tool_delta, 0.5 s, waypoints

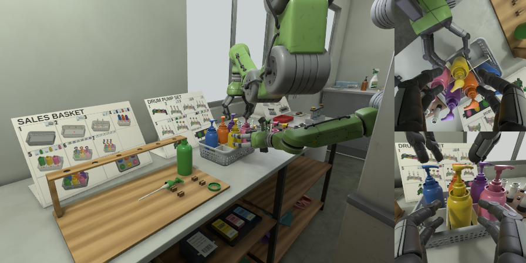R 200 328 909, -55 24 80, 83 0 56, 68, tips 19 -42 147, 18 42 147, -18 42 147, -18 -42 147. L 175 230 928, 1 100 0, -99 1 -15, 65, tips 18 41 147, 18 -41 146, -18 -41 146, -18 41 146. Base. Camera 1276, 0 31 95, 100 0 0

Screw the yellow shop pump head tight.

R500500501500500500501t500500500m500500500r500500500 L501499533500500500479t500486499i500517498m500517498r500483498 B500500500
